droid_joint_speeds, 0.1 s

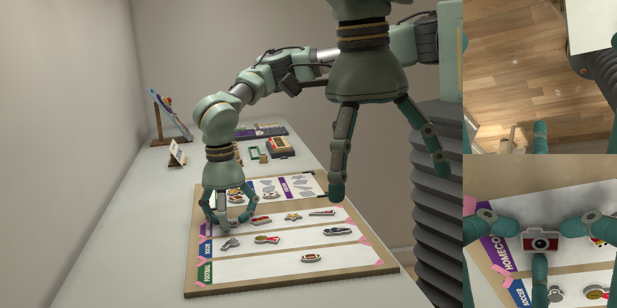R joints 84 38 -97 81 -121 93 73, 564 -252 833, 0 0 -100, -55 84 0, 44, tips 0 -30 133, 26 15 133, -26 15 132. L joints 111 44 -100 89 -114 117 -84, 530 274 1057, 0 0 -100, 0 -100 0, 142, tips 0 82 147, 71 -41 147, -71 -41 147. Torso joints 345. Base. Camera 893 867 1251, -29 -93 -22, -94 32 -11

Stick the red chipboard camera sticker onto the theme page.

[0.00, 0.00, 0.00, -0.01, 0.00, 0.00, -0.01, 0.71, 0.000, 0.000, 0.000, -0.021, -0.012, -0.012, 0.024, -0.013, -0.009, 0.00, 0.00, 0.00, -0.01, 0.00, 0.00, 0.00, 0.00, 0.000, 0.000, 0.000, 0.000, 0.000, 0.000, 0.000, 0.000, 0.000, 0.000, 0.000, 0.000, 0.00]
